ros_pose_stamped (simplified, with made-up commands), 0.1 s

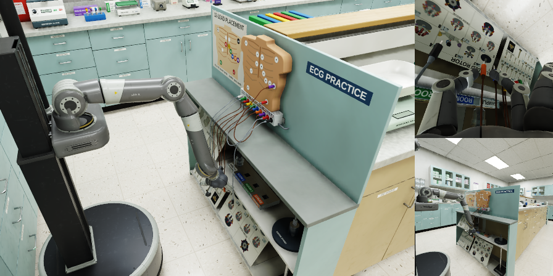R 671 -71 439, 45 25 -86, -53 85 -3, 22, tips 0 -23 176, 30 123 159, 0 22 178, -30 125 156. Base. Camera 135 -1157 1580, 32 77 -56, 92 -39 -2
pose: {position: {x: 0.6706, y: -0.0709, z: 0.4390}, orientation: {x: -0.270, y: 0.926, z: 0.060, w: 0.258}}
gripper: {position: 0.0217}
thumb: {thumb_x: 0.0000, thumb_y: -0.0233, thumb_z: 0.1759}
index: {index_x: 0.0303, index_y: 0.1228, index_z: 0.1588}
middle: {middle_x: 0.0000, middle_y: 0.0217, middle_z: 0.1781}
ring: {ring_x: -0.0303, ring_y: 0.1253, ring_z: 0.1565}
base: {forward: 0.0000, left: 0.0000, turn_left: 0.000}

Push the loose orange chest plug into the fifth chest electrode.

pose: {position: {x: 0.6707, y: -0.0711, z: 0.4379}, orientation: {x: -0.245, y: 0.933, z: 0.057, w: 0.258}}
gripper: {position: 0.0149}
thumb: {thumb_x: 0.0000, thumb_y: -0.0183, thumb_z: 0.1759}
index: {index_x: 0.0303, index_y: 0.1253, index_z: 0.1564}
middle: {middle_x: 0.0000, middle_y: 0.0168, middle_z: 0.1781}
ring: {ring_x: -0.0303, ring_y: 0.1252, ring_z: 0.1566}
